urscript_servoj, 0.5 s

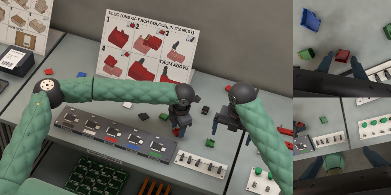R joints 98 59 -69 108 103 -115 53, 686 -356 227, 0 0 -100, 0 -100 0, 110. L joints 99 13 -93 84 98 -89 28, 808 -140 23, 0 0 -100, -69 -73 0, 49. Torso joints 461. Base. Camera -426 -402 1532, 65 21 -73, 36 -93 5
servoj([1.7187, 1.0244, -1.1975, 1.8783, 1.8055, -2.0150, 0.9205]) # right
rq_move(0) # right
servoj([1.7226, 0.2187, -1.6315, 1.4649, 1.7090, -1.5566, 0.4826]) # left
rq_move(141) # left
set_torso([0.461])
set_base([0.000, 0.000, 0.0000])

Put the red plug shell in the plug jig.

servoj([1.7187, 0.2211, -1.6307, 1.4670, 1.7084, -1.5548, 0.4826]) # left
rq_move(203) # left
set_base([0.000, 0.000, -0.0001])
